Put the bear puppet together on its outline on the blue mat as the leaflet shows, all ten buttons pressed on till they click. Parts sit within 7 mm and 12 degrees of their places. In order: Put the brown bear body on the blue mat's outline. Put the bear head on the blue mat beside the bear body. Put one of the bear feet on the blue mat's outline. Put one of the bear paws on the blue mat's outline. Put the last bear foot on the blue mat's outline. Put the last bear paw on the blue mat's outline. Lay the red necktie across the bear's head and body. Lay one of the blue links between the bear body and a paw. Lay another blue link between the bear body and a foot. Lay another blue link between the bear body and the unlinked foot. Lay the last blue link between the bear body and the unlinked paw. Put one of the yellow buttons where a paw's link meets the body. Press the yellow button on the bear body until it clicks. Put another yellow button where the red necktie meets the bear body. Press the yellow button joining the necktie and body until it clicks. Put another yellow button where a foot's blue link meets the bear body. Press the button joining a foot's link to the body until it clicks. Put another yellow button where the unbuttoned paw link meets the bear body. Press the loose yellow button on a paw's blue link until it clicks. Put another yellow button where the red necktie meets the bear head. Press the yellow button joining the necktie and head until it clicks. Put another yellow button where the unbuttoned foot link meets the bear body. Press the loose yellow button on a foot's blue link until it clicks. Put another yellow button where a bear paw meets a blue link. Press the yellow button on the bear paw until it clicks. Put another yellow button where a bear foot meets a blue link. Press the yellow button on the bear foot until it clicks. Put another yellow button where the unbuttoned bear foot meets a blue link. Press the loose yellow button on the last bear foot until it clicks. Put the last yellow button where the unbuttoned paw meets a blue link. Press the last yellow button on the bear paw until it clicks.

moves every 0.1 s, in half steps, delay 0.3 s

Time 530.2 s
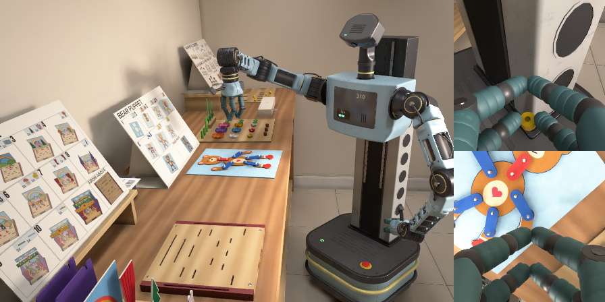C521 R500599593503600502449500586000t519495630i519508630m481507630r481493630e531569657 L668740605506541591600500493000t519505631i519491630m481485631r481512631e673649525

R501446502e499446498 L500446500e499446503
R501444502e499444498 L500444500e499444503
R501442502e499442498 L501442502e499442503
R501440502e501440497 L501440502e498442501
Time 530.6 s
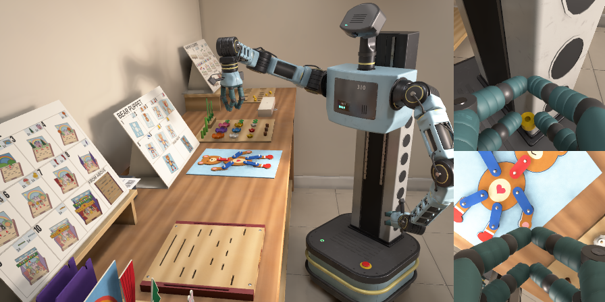C521 R500590593503600502449500586000t519495630i519508630m481507630r481493630e531560657 L668731605506541591600500493000t519505631i519491630m481485631r481512631e673640525

R501440502e501442497 L501440502e500442500
R503440501e501442497 L500442500e500442500
R504440502e501442497 L502440499e499442498
R504442502e501442497 L502442499e500444500
